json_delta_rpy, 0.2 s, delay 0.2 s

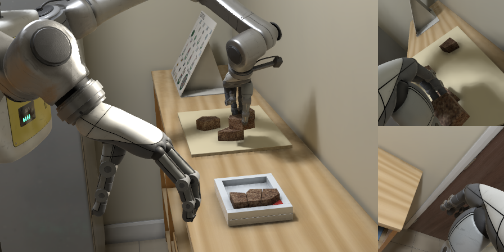R 473 -481 1090, 0 0 -100, 100 0 0, 104, tips 9 -10 133, 25 112 135, 7 113 135, -11 113 131. L 548 399 947, 1 1 -100, 34 -94 0, 50, tips 13 -15 134, 26 -81 136, 7 -82 135, -11 -46 60. Base. Camera 654 -1204 1427, -15 94 -30, 99 14 -6

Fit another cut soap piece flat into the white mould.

{"left": {"position": {"x": 8.0, "y": -52.2, "z": -0.3}, "rotation": {"roll": 0.1, "pitch": -0.3, "yaw": 11.8}, "grip": 0.34}}
